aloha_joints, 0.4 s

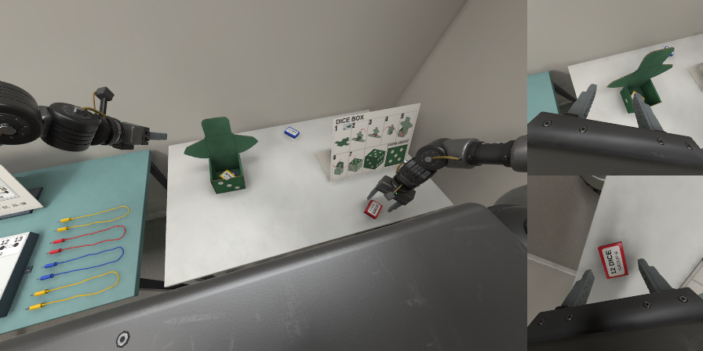R joints 75 79 -122 97 -45 -2 -20, 299 -565 72, -6 8 -99, 81 58 0, 76. L joints 92 49 -92 114 -50 -22 116, 613 206 359, 59 -37 -72, -53 -85 0, 62. Torso joints 942. Base. Camera 118 -18 764, 53 -14 -84, -26 -97 0
[1.601, 0.847, -1.607, 1.987, -0.875, -0.381, 2.016, 0.57, 1.314, 1.383, -2.135, 1.693, -0.793, -0.039, -0.351, 0.69, 0.942, 0.000, 0.000, 0.000]

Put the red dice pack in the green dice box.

[1.601, 0.850, -1.607, 1.991, -0.875, -0.382, 2.017, 0.57, 1.170, 1.291, -2.155, 1.575, -0.633, -0.015, -0.357, 0.69, 0.942, 0.000, 0.000, 0.000]
